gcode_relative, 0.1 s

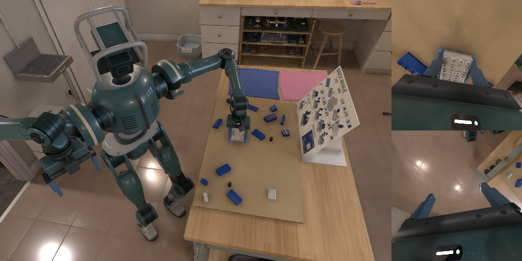R 338 -341 378, 0 0 -100, 0 100 0, 110. L 352 367 37, 1 1 -100, -81 -58 -1, 63. Base. Camera 913 -365 1008, -54 45 -71, 68 74 -5

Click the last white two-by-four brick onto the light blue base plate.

T2 G91 G1 X0.0 Y0.0 Z-2.0 A0.0 B0.0 C0.0 S52.7
